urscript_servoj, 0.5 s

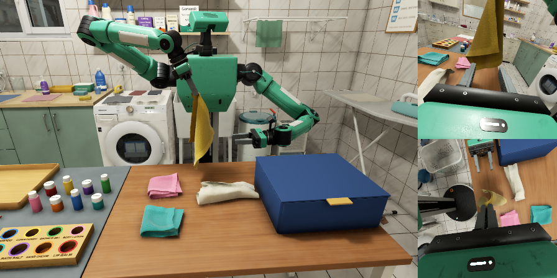R joints 134 38 -114 114 -46 60 -28, 476 -63 1183, -1 42 -91, 100 1 -1, 3. L joints 24 52 -40 114 -42 47 -82, 474 112 973, 1 -100 -2, -100 -1 2, 50. Torso joints 631. Base. Camera 1455 -65 1391, -92 5 -39, 6 100 0
servoj([2.3373, 0.6614, -1.9876, 1.9884, -0.7953, 1.0500, -0.4819]) # right
rq_move(248) # right
servoj([0.4103, 0.9118, -0.6982, 1.9816, -0.7249, 0.8170, -1.4298]) # left
rq_move(139) # left
set_torso([0.631])
set_base([0.000, 0.000, 0.0000])

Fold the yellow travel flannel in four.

servoj([2.3376, 0.6616, -1.9878, 1.9886, -0.7954, 1.0496, -0.4810]) # right
set_base([0.000, 0.000, -0.0001])
